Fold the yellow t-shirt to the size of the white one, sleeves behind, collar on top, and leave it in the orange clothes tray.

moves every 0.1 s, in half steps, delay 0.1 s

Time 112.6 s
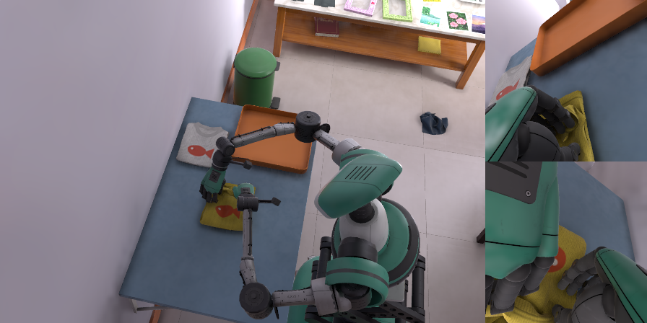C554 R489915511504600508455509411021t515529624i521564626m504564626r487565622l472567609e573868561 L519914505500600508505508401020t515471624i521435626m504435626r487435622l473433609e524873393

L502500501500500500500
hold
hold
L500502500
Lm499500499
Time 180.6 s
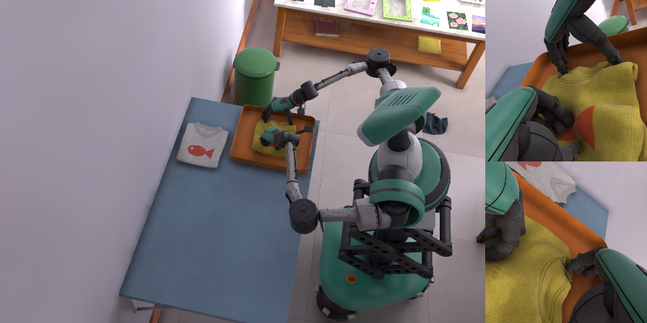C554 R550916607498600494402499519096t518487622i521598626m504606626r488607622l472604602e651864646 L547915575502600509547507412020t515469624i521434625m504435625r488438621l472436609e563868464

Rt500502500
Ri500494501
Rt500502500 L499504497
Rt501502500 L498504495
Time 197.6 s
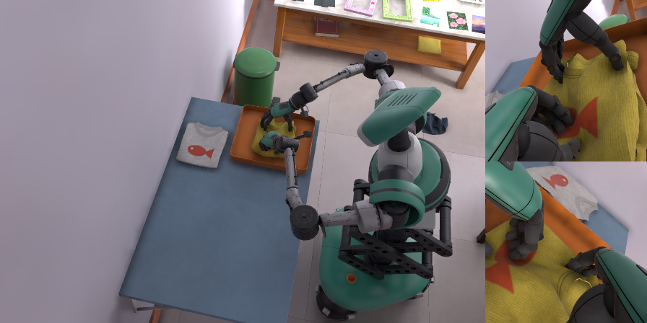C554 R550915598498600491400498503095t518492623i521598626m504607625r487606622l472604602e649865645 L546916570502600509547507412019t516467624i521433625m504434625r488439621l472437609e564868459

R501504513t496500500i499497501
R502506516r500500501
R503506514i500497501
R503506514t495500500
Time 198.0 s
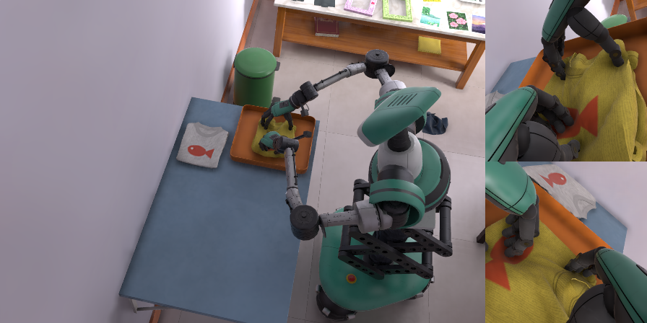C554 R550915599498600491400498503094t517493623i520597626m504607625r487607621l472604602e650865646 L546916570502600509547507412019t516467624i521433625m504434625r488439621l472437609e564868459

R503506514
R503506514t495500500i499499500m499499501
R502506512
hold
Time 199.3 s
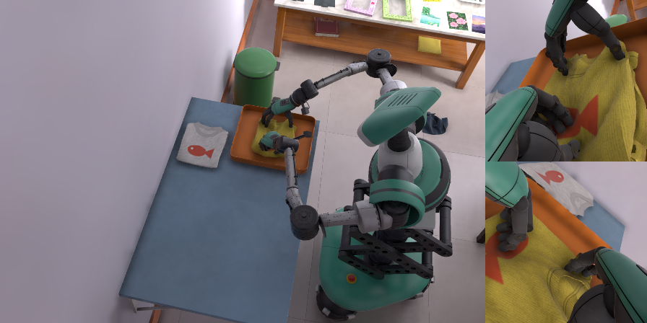C554 R551915602498600491400498503094t515492623i521597626m504606625r487607622l472604602e651864646 L546916570502600509547507412019t516467624i521433625m504434625r488439621l472437609e564868459

Rt500501501
hold
hold
hold
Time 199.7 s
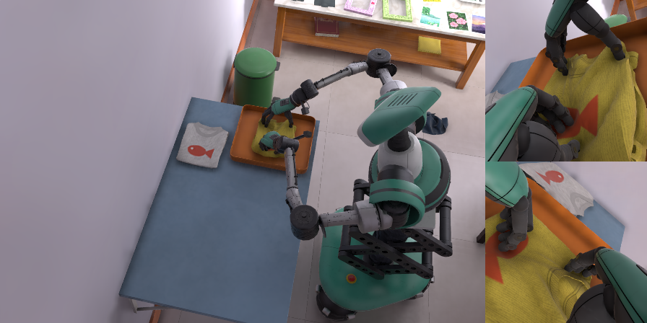C554 R551915602498600491400498503094t515492624i521597626m504606625r487607622l472604602e651864646 L546916570502600509547507412019t516467624i521433625m504434625r488439621l472437609e564868459

Rt500500499
hold
hold
Rt499500500
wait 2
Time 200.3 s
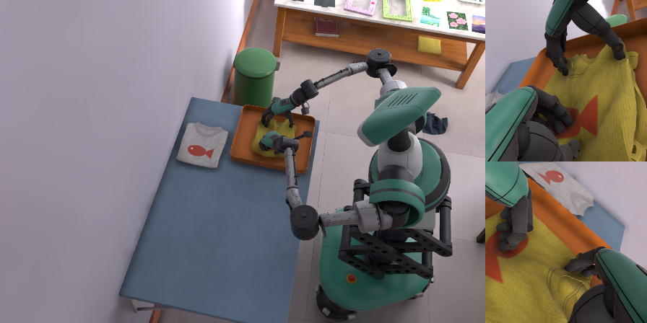C554 R551915602498600491400498503095t515492623i521597626m504606625r487607622l472604602e651864646 L546916570502600509547507412019t516467624i521433625m504434625r488439621l472437609e564868459

hold
Rm500499500
Ri500498500
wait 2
Ri500497501
Ri499496501m499499500
Ri499497501
hold
Rt500500501
hold
Rt500501500i499498500
Ri499499500
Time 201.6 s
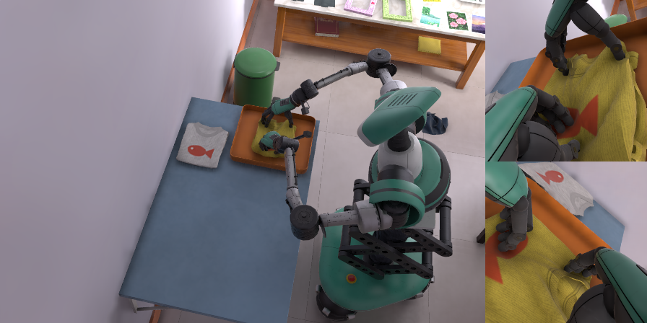C554 R550915602498600491400498503094t516492624i521596627m504606625r487607622l472604602e651864646 L546916570502600509547507412019t516467624i521433625m504434625r488439621l472437609e564868459

hold
Ri500499500
Ri500499500
hold
Rm499500501
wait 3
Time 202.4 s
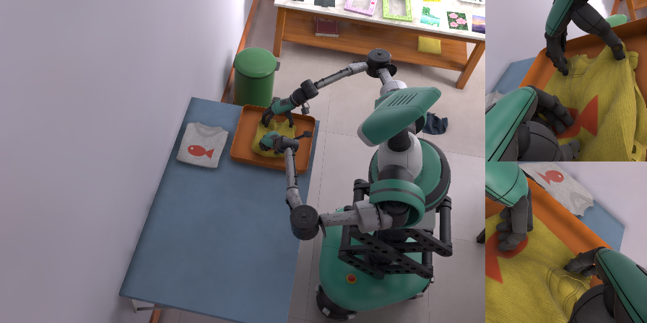C554 R551915602498600491400498503095t516492623i521597626m504606626r487607622l472604602e652864646 L546916570502600509547507412019t516467624i521433625m504434625r488439621l472437609e564868459

hold
Ri499498501
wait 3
Ri499499499m499500499
Ri499500499
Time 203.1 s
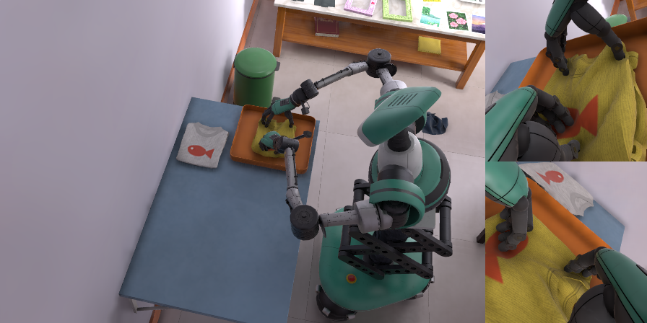C554 R551915602498600491400498503094t516492623i521596627m504606626r487607622l472604602e652864646 L546916570502600509547507412019t516467624i521433625m504434625r488439621l472437609e564868459

Ri500501499
Ri500500501
Rm500499500
R499504502
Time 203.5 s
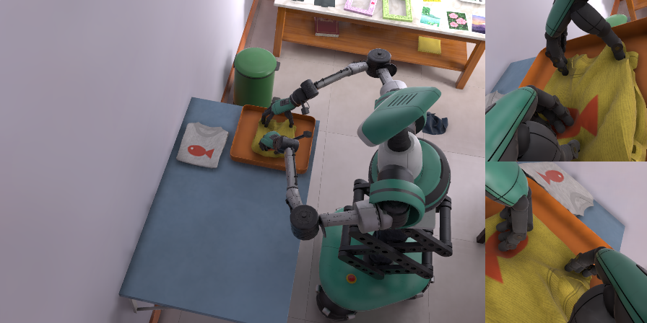C554 R551915602498600491400498503095t516492623i521598627m504607625r487607622l472604602e652864646 L546916570502600509547507412019t516467624i521433625m504434625r488439621l472437609e564868459

Ri500500499
Ri500502499m500499501
Ri500503498
hold
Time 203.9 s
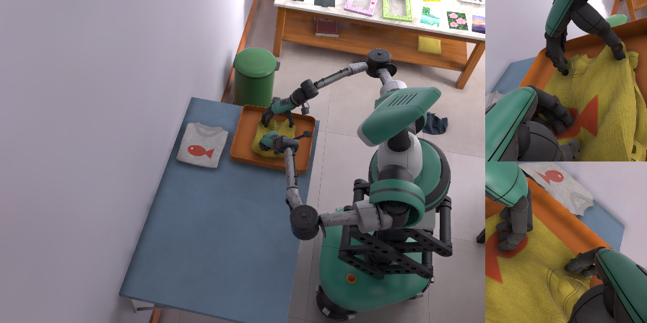C554 R551915602498600491400498503095t516492623i521598626m504606625r487607622l472604602e651864646 L546916570502600509547507412019t516467624i521433625m504434625r488439621l472437609e564868459

hold
Ri500498501
Ri499496502
Rt499500500
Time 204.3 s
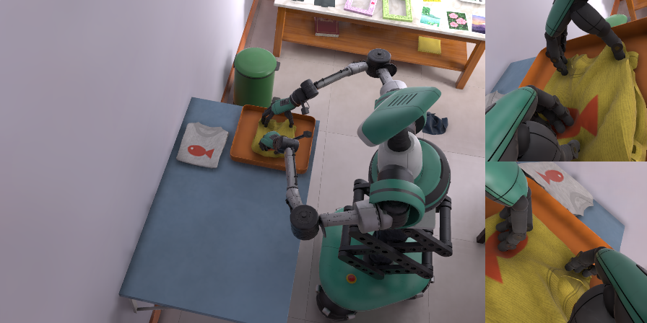C554 R551915602498600491400498503095t516492623i521598626m504606625r487607622l472604602e651864646 L546916570502600509547507412019t516467624i521433625m504434625r488439621l472437609e564868459

Ri500498500m499499500
Ri500499500
hold
hold
Ri500499500
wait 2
R499496502 L499498497t499504501i500500501m500500501r500499500l500499500
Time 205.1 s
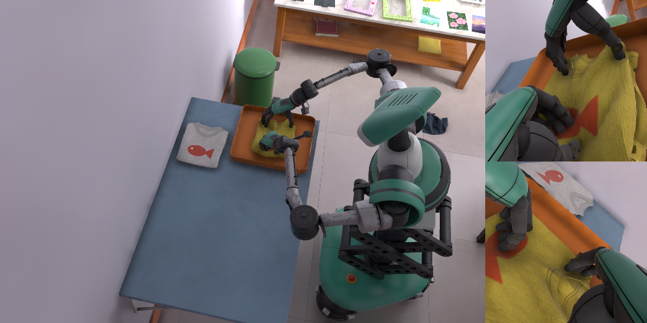C554 R550915602498600491400498503095t516492623i521597626m504606625r487607622l472604602e651864646 L546916570502600509547507412019t516467624i521433625m504434625r488439621l472437609e564868459

R501486503 L499488497t498515503i500490503m500489503r499487503l499488501
R502476501 L499478497t499533502i500473502m500475503r499469503l499471499
R500470500i500498500m500500501 L501472498t500538499i499468499m500468501r500459499l500470496
R500468500t500497500i500506499m500501500 L500468500t500529496r501472497l500479495
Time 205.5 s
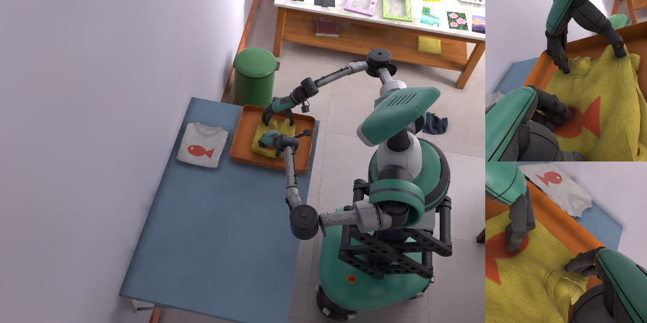C554 R551912602499600491400499503094t515492623i521597626m503606625r487607622l472604602e652863646 L546913569502600508547507412062t515491627i522413628m504416628r487416625l471415610e563868458

R500468500t500496501i500508499 L500466500i500487497m500483497r501484497l501488495
R502466501i500508498 L501464498r500494499l501492496
R504462502t500499500 L502462494l501495497
R508458506 L504456486
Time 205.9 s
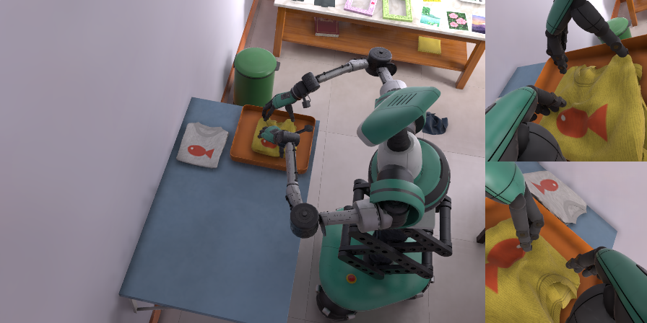C554 R551905603499600491400499503096t515488623i521603625m503607625r487607622l472604602e652862646 L546905569502600508547507412096t515512623i521396625m504394626r488393622l472399604e563865458

R514454508 L507454479
R519454510 L507456473e502474475
R522458514 L509458469
R524462515502500501500 L510462467500498500500
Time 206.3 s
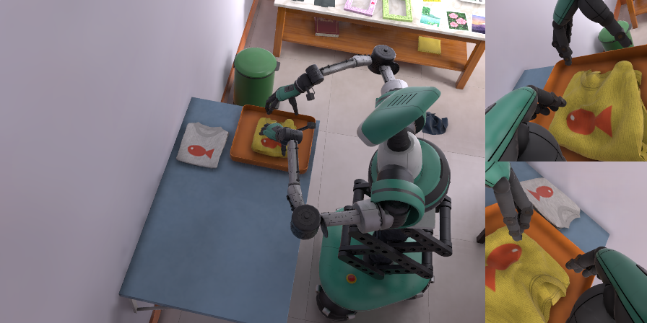C554 R553897604499600491400499503096t515488623i521603625m503607625r487607622l472604602e654859647 L547897565502600509547507412096t515512623i521396625m504393625r488393622l473398604e563861455

R526468515 L512466466500496500500
R528472516501500503500 L514470462501494503500
R533472518502500505500 L514472456501492503500
R540474519505500509500 L518472453503488503500
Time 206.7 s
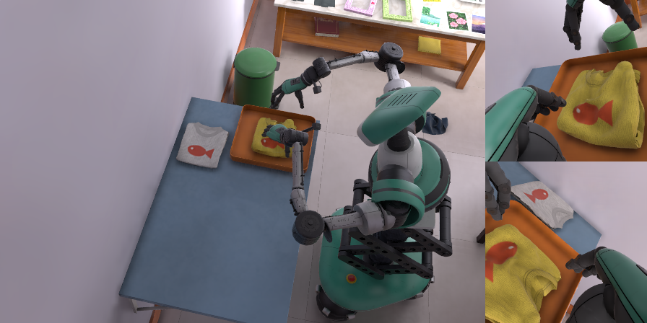C554 R559889608497600492400497503096t515488623i521603625m503607625r487607622l472604602e661856647 L549889557500600509550508414096t515512623i521396625m504393625r488393622l473398604e564857448

R543474522505502509500 L519472449502484505500
R544478523505502509500 L522476444503482508500
R548480525506500511500 L524480443503480508500
R553482524508500512500e585478473 L526482439503480508500e524486447
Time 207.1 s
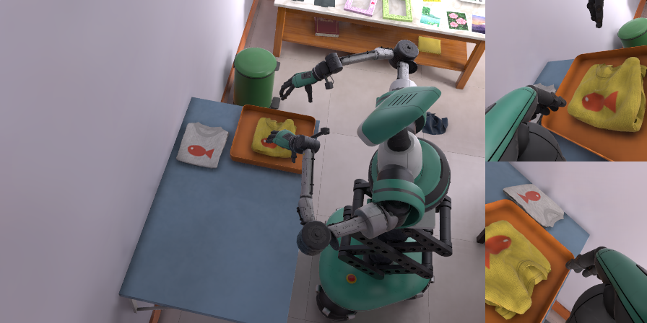C554 R568884613490599496401490504096t515488623i521603625m503607625r487607622l472604602e674851645 L553884546494599512560513421096t515512623i521396625m504393625r488393622l473398604e568855437

R552486526508502512500 L525484441501480507500e525486450
R534492517 L516492461500486504500e517490470
L506496485e507496490
hold
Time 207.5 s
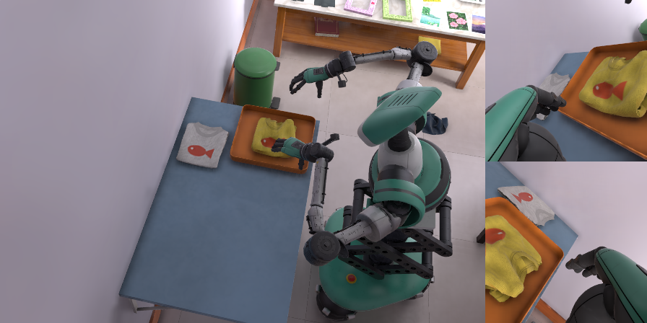C554 R577881617483598501402483504096t515488623i521603625m503607625r487607622l472604602e690846639 L557881536488598513568517429096t515512623i521396625m504393625r488393622l473398604e572853428

hold
hold
hold
R503498499
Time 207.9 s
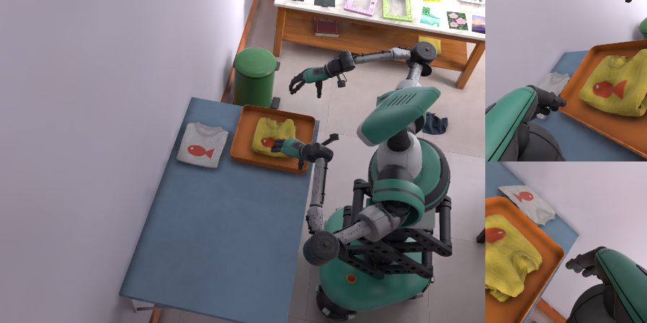C554 R576881617483599501401483504096t515488623i521603625m503607625r487607622l472604602e690847639 L557881536488599512568517429096t515512623i521396625m504393625r488393622l473398604e572853428

hold
hold
hold
hold
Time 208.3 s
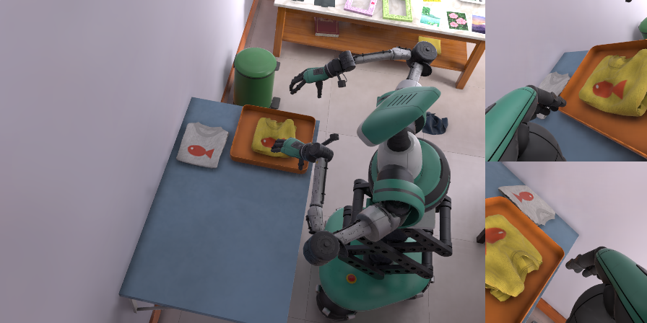C554 R576881617483599501401483504096t515488623i521603625m503607625r487607622l472604602e690847639 L557882536489599512568517428096t515512623i521396625m504393625r488393622l473398604e572853428

hold
hold
hold
hold
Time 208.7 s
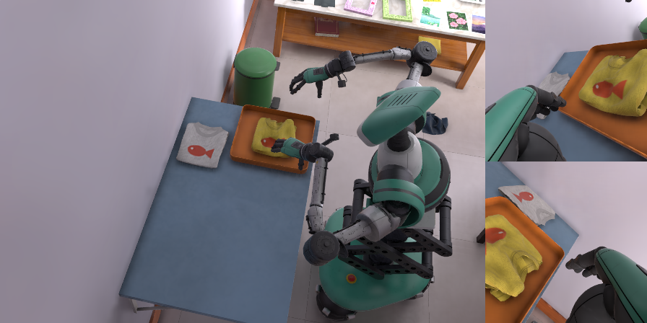C554 R576881617483599501401483504096t515488623i521603625m503607625r487607622l472604602e690847639 L557882536489599512568517428096t515512623i521396625m504393625r488393622l473398604e572853428

hold
hold
hold
hold
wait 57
done
